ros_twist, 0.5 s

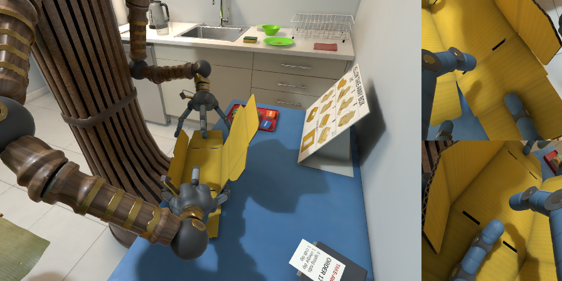R 543 -289 817, -38 80 -47, 92 38 -10, 162, tips 0 -85 180, 45 0 179, 6 97 178, 8 0 162. L 455 -27 836, 29 -64 -71, -91 -40 0, 195, tips 0 115 177, 42 1 179, -8 -117 176, -42 -1 179. Base. Camera 802 -721 1408, -33 71 -62, 92 39 -3

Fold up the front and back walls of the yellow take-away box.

right_twist: {linear: {x: 0.000, y: 0.000, z: 0.000}, angular: {x: 0.00, y: 0.00, z: 0.00}}
right_gripper: {position: 0.148}
right_thumb: {thumb_x: 0.000, thumb_y: 0.000, thumb_z: 0.000}
right_index: {index_x: 0.000, index_y: 0.000, index_z: 0.000}
right_middle: {middle_x: 0.000, middle_y: 0.000, middle_z: 0.000}
right_ring: {ring_x: 0.000, ring_y: 0.000, ring_z: 0.000}
left_twist: {linear: {x: 0.002, y: 0.083, z: 0.026}, angular: {x: 0.00, y: 0.00, z: -0.06}}
left_gripper: {position: 0.195}
left_thumb: {thumb_x: 0.000, thumb_y: -0.010, thumb_z: 0.004}
left_index: {index_x: 0.000, index_y: 0.000, index_z: 0.000}
left_middle: {middle_x: 0.000, middle_y: -0.004, middle_z: -0.002}
left_ring: {ring_x: -0.004, ring_y: 0.001, ring_z: 0.001}
cmd_vel: {linear: {x: 0.000, y: 0.000}, angular: {z: 0.000}}
